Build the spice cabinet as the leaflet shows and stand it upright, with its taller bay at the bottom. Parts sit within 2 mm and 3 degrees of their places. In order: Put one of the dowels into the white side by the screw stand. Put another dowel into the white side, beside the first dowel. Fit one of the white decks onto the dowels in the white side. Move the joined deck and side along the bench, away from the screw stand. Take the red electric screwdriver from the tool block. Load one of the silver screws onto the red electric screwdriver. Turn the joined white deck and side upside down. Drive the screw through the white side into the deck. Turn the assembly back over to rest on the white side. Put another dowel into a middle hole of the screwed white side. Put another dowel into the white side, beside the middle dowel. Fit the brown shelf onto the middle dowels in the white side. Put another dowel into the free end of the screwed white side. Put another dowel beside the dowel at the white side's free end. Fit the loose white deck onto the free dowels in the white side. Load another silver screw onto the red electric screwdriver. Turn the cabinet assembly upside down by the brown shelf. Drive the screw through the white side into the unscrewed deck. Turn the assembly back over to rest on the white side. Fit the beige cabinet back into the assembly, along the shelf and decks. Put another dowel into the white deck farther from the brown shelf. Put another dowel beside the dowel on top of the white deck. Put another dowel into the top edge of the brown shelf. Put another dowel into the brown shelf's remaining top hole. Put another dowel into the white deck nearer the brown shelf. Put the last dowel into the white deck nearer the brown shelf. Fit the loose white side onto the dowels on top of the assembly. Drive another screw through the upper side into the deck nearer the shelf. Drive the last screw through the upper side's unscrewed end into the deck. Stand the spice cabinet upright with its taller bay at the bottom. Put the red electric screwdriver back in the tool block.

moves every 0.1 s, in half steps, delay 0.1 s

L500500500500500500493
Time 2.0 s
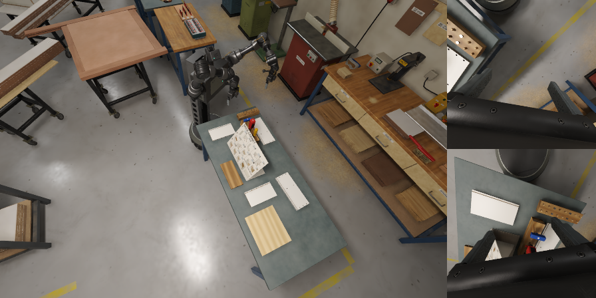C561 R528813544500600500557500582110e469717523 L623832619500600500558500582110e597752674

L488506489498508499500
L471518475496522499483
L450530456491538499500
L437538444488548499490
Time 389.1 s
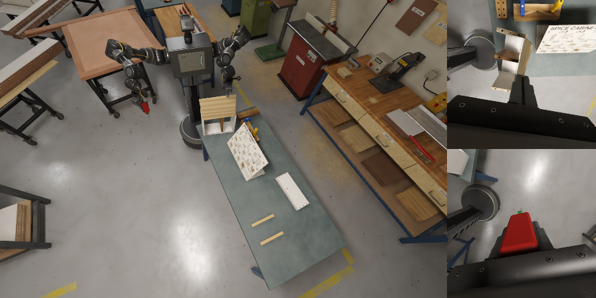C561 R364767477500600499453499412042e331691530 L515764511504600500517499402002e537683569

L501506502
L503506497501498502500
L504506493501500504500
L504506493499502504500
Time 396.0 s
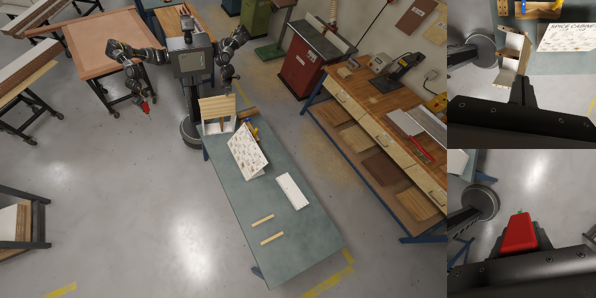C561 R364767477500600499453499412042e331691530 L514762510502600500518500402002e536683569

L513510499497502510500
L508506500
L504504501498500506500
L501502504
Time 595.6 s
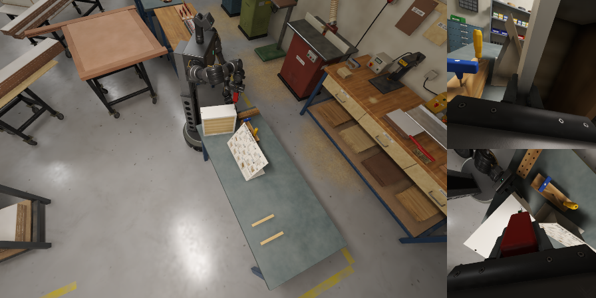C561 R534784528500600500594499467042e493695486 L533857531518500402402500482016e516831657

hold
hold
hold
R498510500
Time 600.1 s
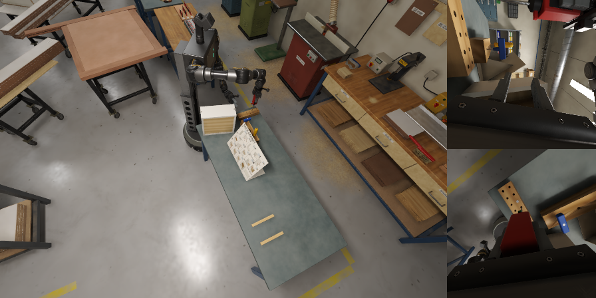C561 R587832566499600501509501400042e541736533 L544854573541472413482404523040e492841686

R507540504 L520500522472500556500
R502524500 L522500523472500556500
R500508500500500500500 L522500523472500554500
L522502523472500556500
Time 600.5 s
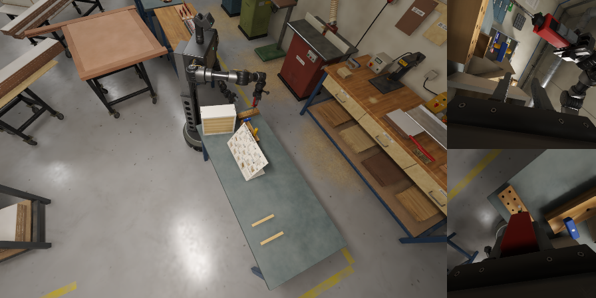C561 R588838566499600501507501400042e542741535 L548854577552474419518410540040e484842685

L522502523472500556500
L522502523472500556500
L522502522472500556503
L522502522472500556500
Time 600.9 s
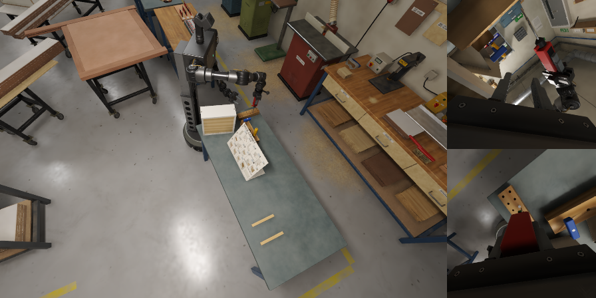C561 R588838566499600501507501400042e542741535 L553855582561481423549433555041e477842685

L522502522472498554500
L522504523470498556500
L520504522472500554500
L518504522474500554500
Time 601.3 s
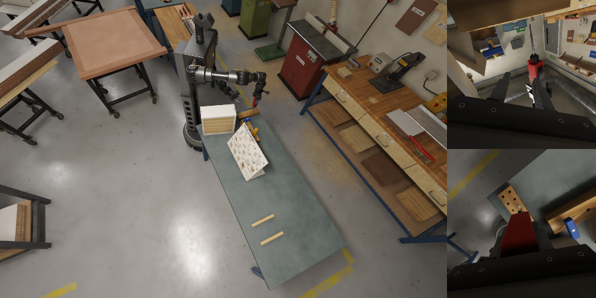C561 R588838566499600501507501400042e542741535 L558856586567491426570472566043e472842684

L517504519475500549500
L514502515481500540500
L509502510486500528500
L503500505493500514500
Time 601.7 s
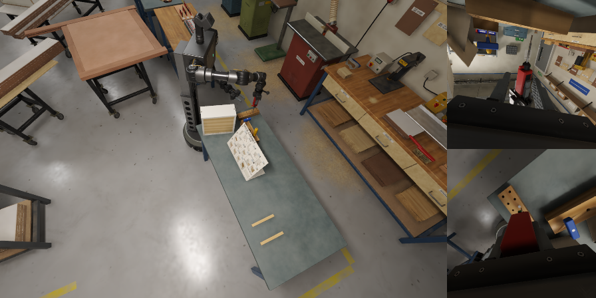C561 R588838566499600501507501400042e542741535 L560856589568499427573499568043e470842684

L500500502
L500500500500500500500
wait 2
R500498502
R503498505
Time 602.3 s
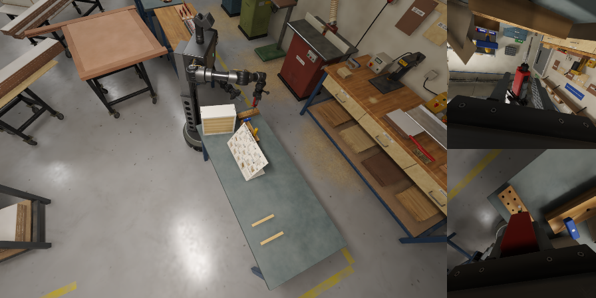C561 R588838566499600501507501400042e542741535 L560857589568500427573500568043e470842684

R506500509
R507500511
R504500509
R501500504
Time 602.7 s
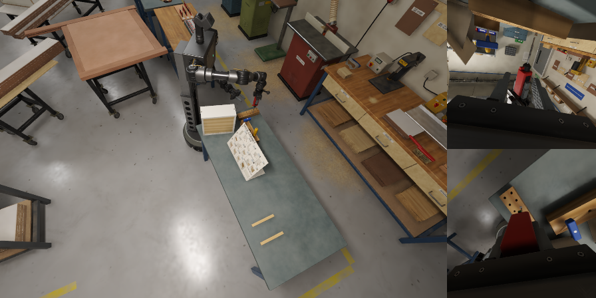C561 R589839568499600501506501400042e542742538 L560857589568500427573500568043e470842684

R498502500
R498502499
R498504500
R500506500
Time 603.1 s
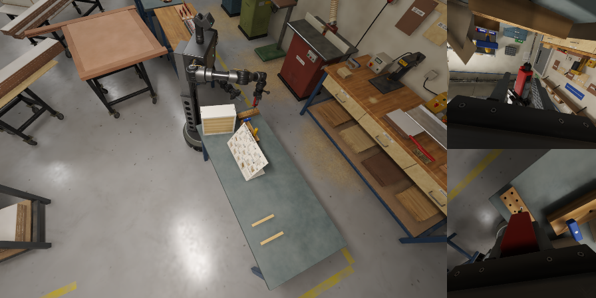C561 R589839568499600501507501400042e542742538 L560857589568500427573500568043e470842684

R500510502
R500512500
R500498500
R500496498
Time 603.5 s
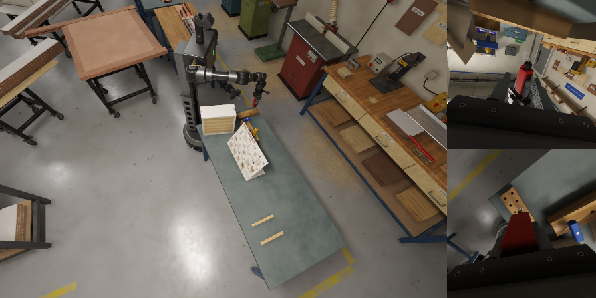C561 R589840568499600501507501400042e542743538 L560856589568500427573500568043e470842684

hold
hold
hold
hold
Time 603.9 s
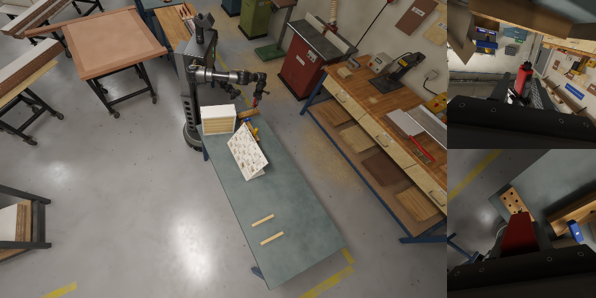C561 R589840568499600501507501400042e542743538 L560857589568500427573500568043e470842684

hold
R500498500
R500502500
R498504500
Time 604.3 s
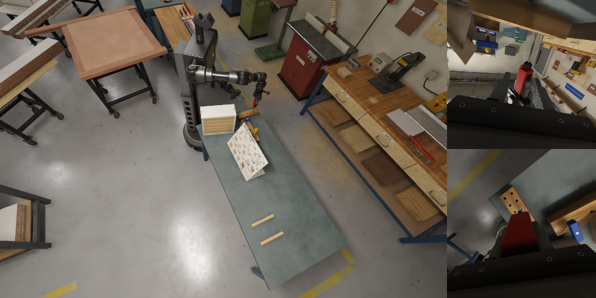C561 R589841568499600501507501400042e542743538 L561857589568500427573500568043e470842684

R498504500
hold
R500504500
hold
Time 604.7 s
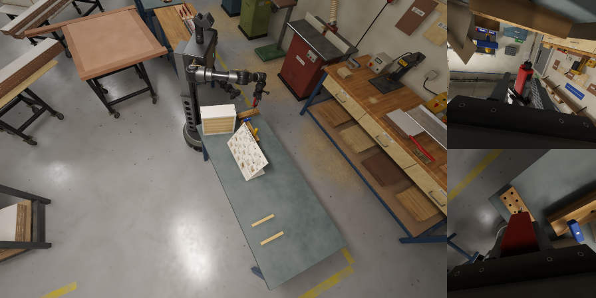C561 R589841568500600501507501400042e542743538 L560856589568500427573500568043e470842684

hold
hold
hold
hold
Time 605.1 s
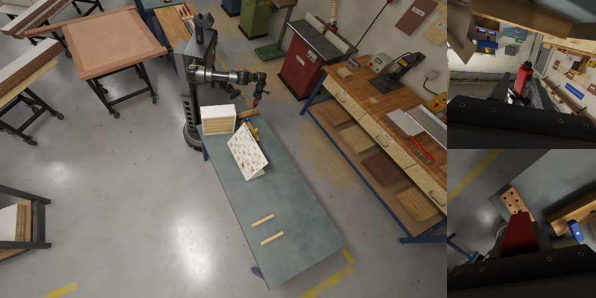C561 R589840568499600501507501400042e542743538 L560856589568500427573500568043e470842684

R500494500
R500484500
R500476500
R498472500
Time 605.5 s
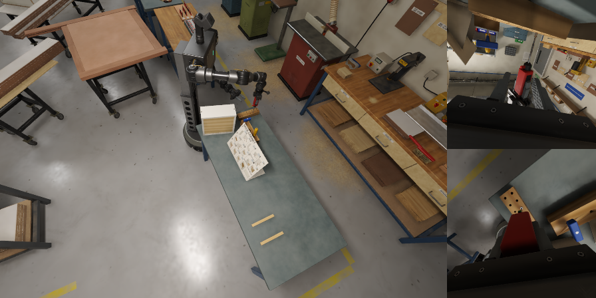C561 R589838568499600501506501400042e542742538 L561857589568500427573500568043e470842684

R498470500
R500466500
R500466500
R500466500
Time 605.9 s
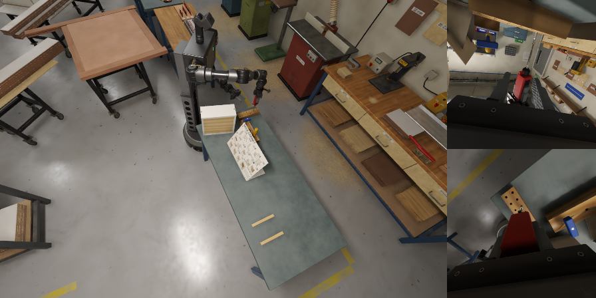C561 R589832568499600501507501400042e542738537 L560857589568500427573500568043e470842684

R500464500
R500460500
R498458500
R500456500
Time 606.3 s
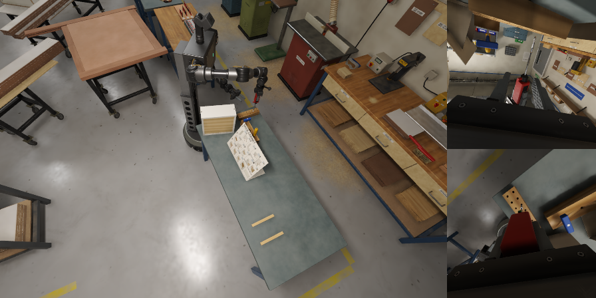C561 R589824568499600501507501400042e541733536 L560857589568500427573500568043e470842684

R500470500
R500486500
hold
hold
R489468490500488500500
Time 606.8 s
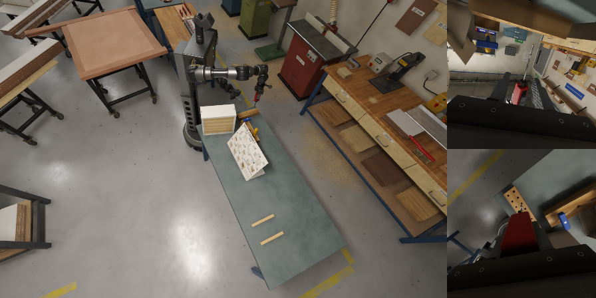C561 R589822568499600501507501400042e541731536 L560857589568500427573500568043e470842684

R478438478502476500500
R470414468502466500500
R465412465502462500500
R463410464502462500500
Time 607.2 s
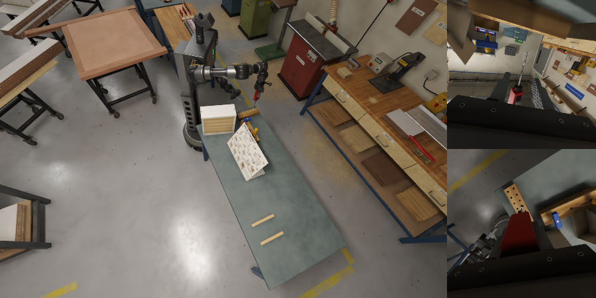C561 R585811564499600501523501403042e536719528 L560857589568500427573500568043e470842684

R459410467502462501500
R453412468500462502500
R449414469500460500500e449426461
R444418470500460500500e445430460
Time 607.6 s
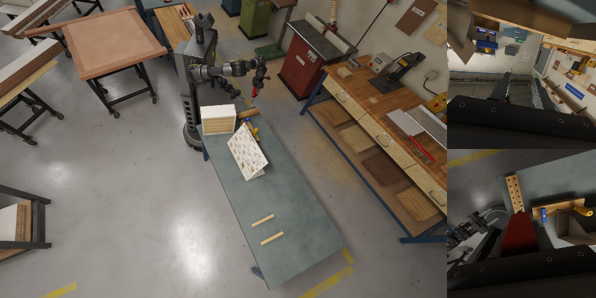C561 R577793557499600502548502412042e528706519 L561857589568500427573500568043e470842684

R439418469502460500500e441434459
R435422470502460500500
R433426469500460500500
R429430472498460499500
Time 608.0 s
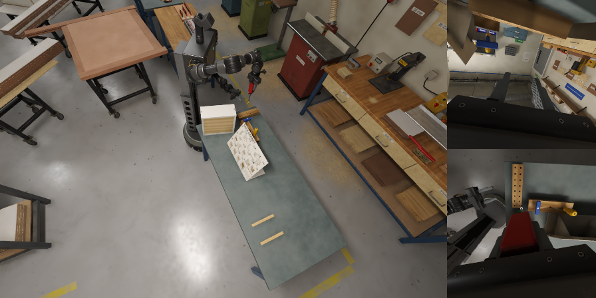C561 R565778551499600502570502429042e515694511 L560857589568500427573500568043e470842684

R426434473498460499500
R424438473500460498500
R426444473500460500500
R437456478498468500500e436460480
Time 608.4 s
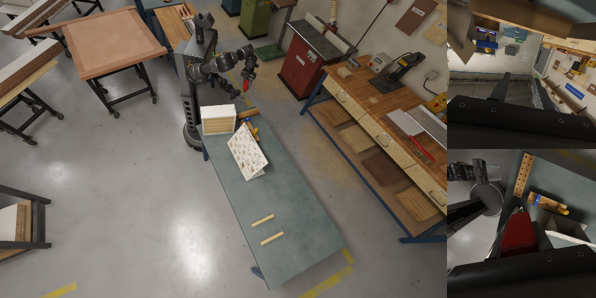C561 R550766546500600501587500450042e501685503 L560857589568500427573500568043e470842684

R453468485498476500500e444460497
R476482493498486500500e466472502
Re486490501
R500498500
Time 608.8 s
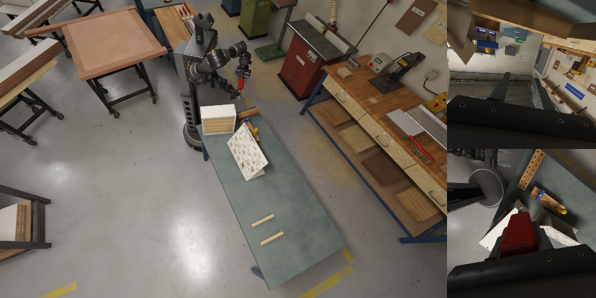C561 R542760543500600500593500464042e494680502 L560856589568500427573500568043e470841684

hold
hold
hold
hold
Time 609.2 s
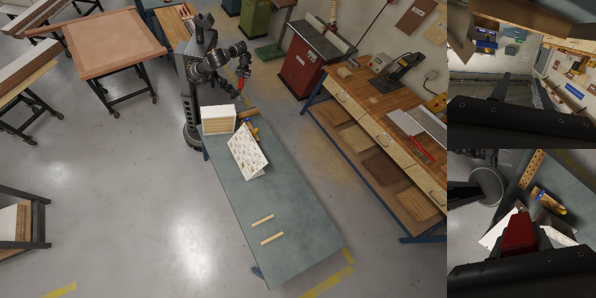C561 R542761542500600500593500464042e494680502 L561857589568500427573500568043e470842684

R497496503
hold
hold
hold
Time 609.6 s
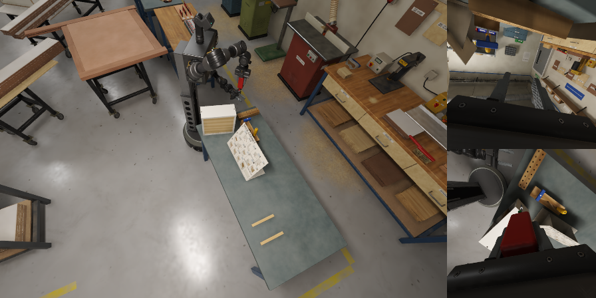C561 R542761543500600500593500464042e494680502 L560857589568500427573500568043e470842684

B499500497
B495500487
B489500472
L496498499 B484501456
R489496497 L493496498 B479501444
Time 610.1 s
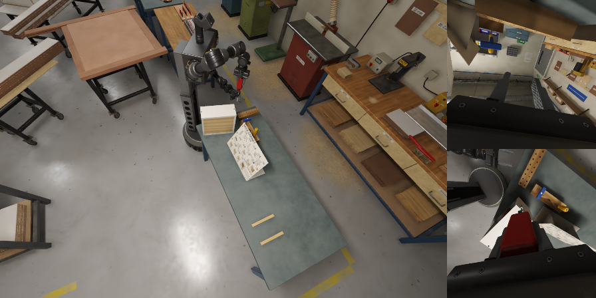C561 R536761539499600500591500459042e482680500 L557857584564500423577500564043e471842683

L492496496 B475501435
R493496498 B472502428
R499496503500502500500 B471502422
R499496503 B471502423
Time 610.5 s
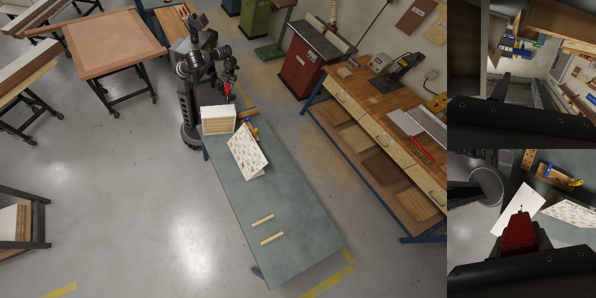C561 R508761525500600500582500442042e446680498 L537857566548500412588500548043e473842680

B472502427
B474502432
B477501440
B481501452
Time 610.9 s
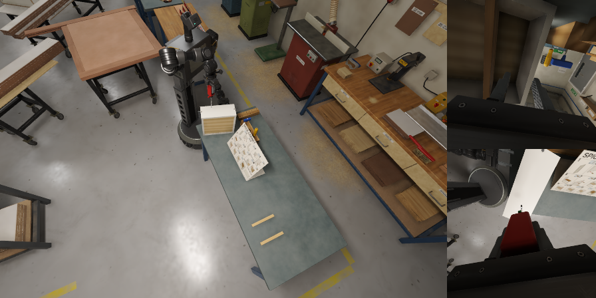C561 R476761518500600500567500426042e412680504 L513856552529500404596500529043e474842677

R505498503 B486501464
R507498502 L504502502 B492500478
hold
R507500499 L506502500
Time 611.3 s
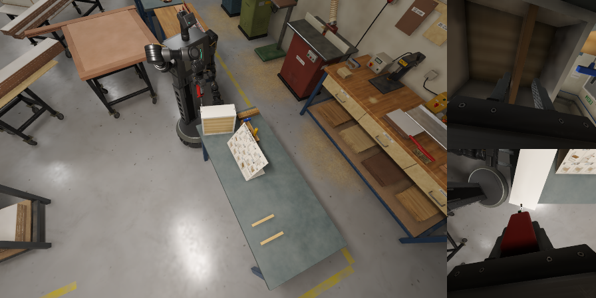C561 R462760518500600500560500420042e400680508 L502856548520499402598500520043e474842676

R506500500500498500500
hold
hold
L497498503
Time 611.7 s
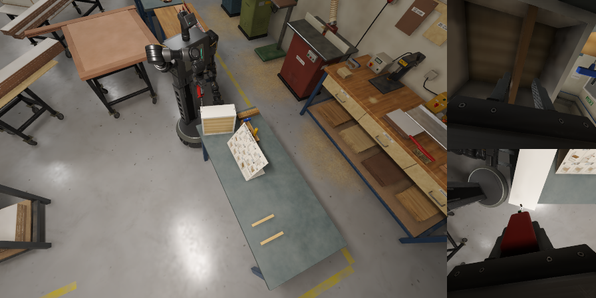C561 R463761517500600500561500421042e401680508 L503857548521500402598500521043e474842676

hold
hold
hold
hold
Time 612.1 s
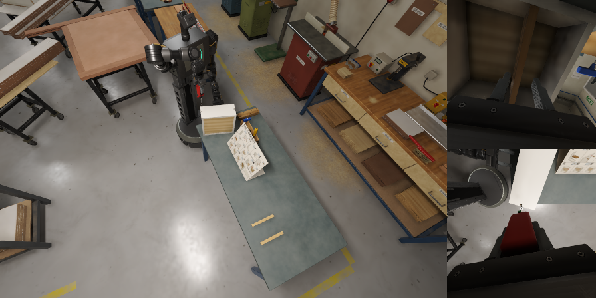C561 R463761518500600500561500421042e400680508 L503857548520500402598500520043e474842676

hold
L502498476500504500500
L502498451500508500497
L506498432500508500500
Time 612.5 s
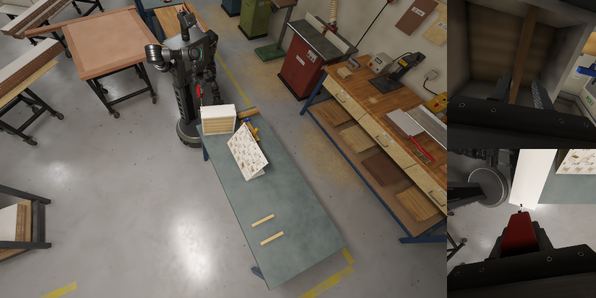C561 R463760518500600500561500421042e400680508 L503856545519499402598500519043e477842672

L506500429501508501500
L508500428501504501494
L509498429500502500490
L507498439
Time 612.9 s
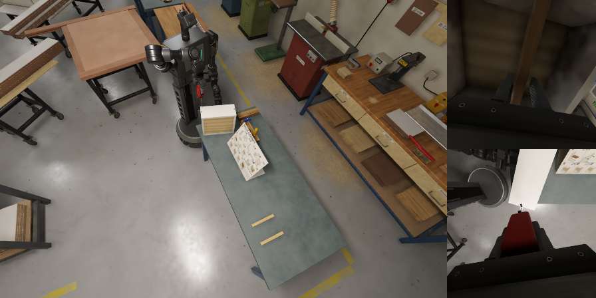C561 R463761517500600500561500421042e400680508 L504856531515500401599500515030e481842659

L509498449
L504502470
hold
hold
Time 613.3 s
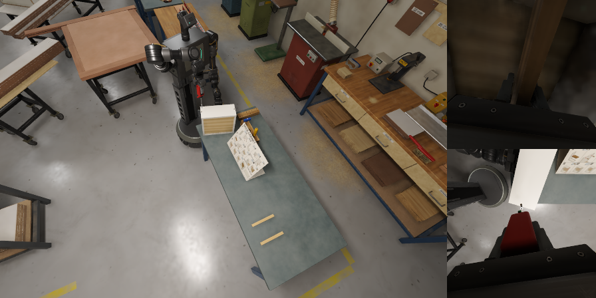C561 R463761517500600500561500421042e400680508 L505856522515499401599500515030e482841651

hold
hold
L501500499500500500494
L501500493
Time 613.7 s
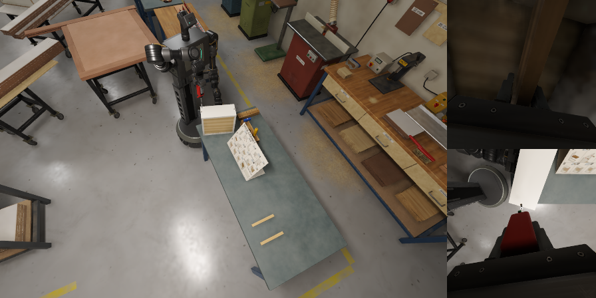C561 R463761518500600500561500421042e400680508 L505856522515500401599500515030e482841651

L503500489
L503498489
L503498489503500500500
hold
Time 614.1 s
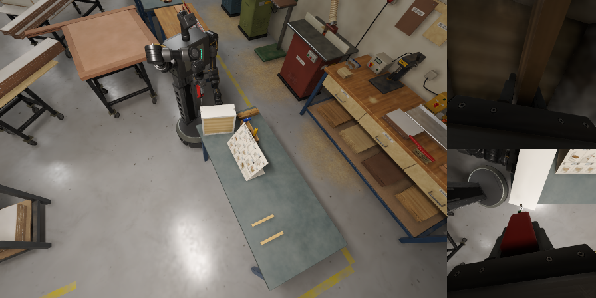C561 R463761518500600500561500421042e400680508 L506856520515500401599500515024e483840649

L500500497
hold
L499500501500500500476
hold
